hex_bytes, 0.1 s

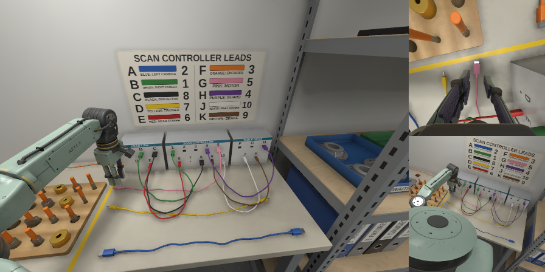R -330 444 455, -4 100 0, 11 0 99, 29. Base. Camera 490, 0 49 87, 100 0 0

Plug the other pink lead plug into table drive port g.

7FA7FF87B7FB7E6801C23800800800
